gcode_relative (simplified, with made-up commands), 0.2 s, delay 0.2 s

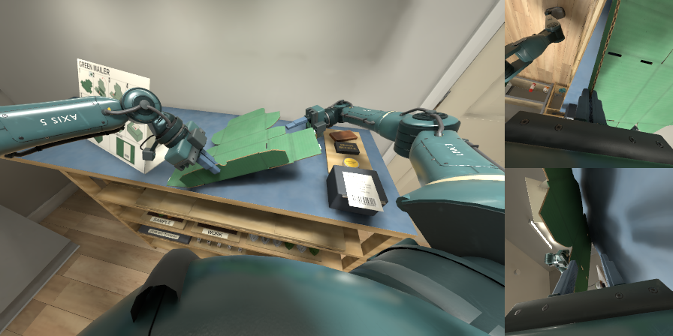R 528 -346 85, 6 97 -22, -9 -21 -97, 43. L 434 -54 106, -17 -52 -84, 92 -39 5, 3. Base. Head -22 46. Camera 104 -30 430, 65 -26 -72, -37 -93 0

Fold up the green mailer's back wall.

T1 G91 G1 X2.0 Y7.4 Z18.5 A-3.3 B1.9 C-0.8 S40.4
T2 G91 G1 X0.0 Y0.0 Z0.0 A0.0 B0.0 C0.0 S0.0
